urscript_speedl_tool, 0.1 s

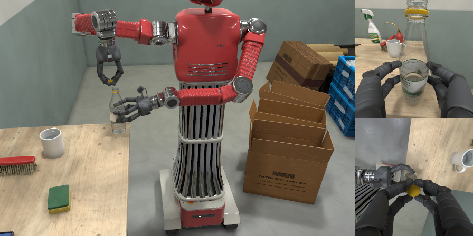R -256 530 1127, 0 100 -1, -95 0 -30, 0, tips 20 -7 145, 18 8 145, -18 8 145, -18 -10 145. L -247 691 1157, -96 22 -16, -16 0 99, 50, tips 18 33 146, 18 -33 146, -18 -34 146, -18 34 146. Camera 790, 1 53 85, 100 -1 0

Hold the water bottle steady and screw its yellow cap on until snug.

speedl(in_tool([-0.067, -0.035, 0.010, 0.00, 0.00, 0.00]), a=5) # right
rq_move(255) # right
set_thumb([0.000, 0.000, 0.000]) # right
set_index([0.000, 0.000, 0.000]) # right
set_middle([0.000, 0.000, 0.000]) # right
set_ring([0.000, 0.000, 0.000]) # right
speedl(in_tool([0.000, 0.000, 0.000, 0.00, 0.00, 0.00]), a=5) # left
rq_move(184) # left
set_thumb([0.000, 0.000, 0.000]) # left
set_index([0.000, 0.000, 0.000]) # left
set_middle([0.000, 0.000, 0.000]) # left
set_ring([0.000, 0.000, 0.000]) # left
